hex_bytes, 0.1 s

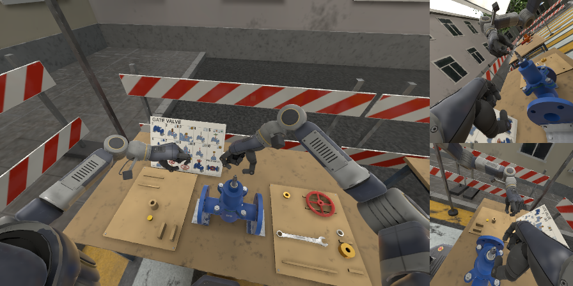R 71 451 319, -12 94 -32, -94 0 34, 22, tips 17 21 107, 17 73 107, 6 43 75, -10 40 66, -21 39 59. L -124 516 390, 44 89 9, -87 45 -19, 13, tips 18 -27 107, 17 -67 107, 6 -43 74, -10 -40 66, -22 -39 59. Base. Camera 1514, 0 70 71, 100 0 0

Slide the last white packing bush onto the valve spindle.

8107E57C57F880181CC5F800800800800800800800800800800800800800800800800800800800800800DC3800800800800800800800800800800800800800800800800800800
